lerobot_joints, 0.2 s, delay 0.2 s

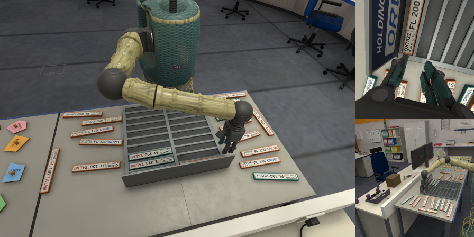R joints 102 17 79 92 -81 -82 169, 752 100 80, 4 0 -100, -99 10 -4, 41. Torso joints 540. Base. Camera 1127 -271 817, -61 20 -77, 25 97 5
{"j1.pos": 102.4, "j2.pos": 17.4, "j3.pos": 78.6, "j4.pos": 92.0, "j5.pos": -80.6, "j6.pos": -81.7, "j7.pos": 168.5, "grip.pos": 36, "t1.pos": 540.4, "forward.pos": 0.0, "left.pos": 0.0, "turn_left.pos": 0.0}

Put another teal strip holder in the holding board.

{"j1.pos": 99.5, "j2.pos": 3.2, "j3.pos": 79.6, "j4.pos": 68.7, "j5.pos": -78.8, "j6.pos": -84.3, "j7.pos": 164.3, "grip.pos": 36, "t1.pos": 541.1, "forward.pos": 0.0, "left.pos": 0.0, "turn_left.pos": 0.0}
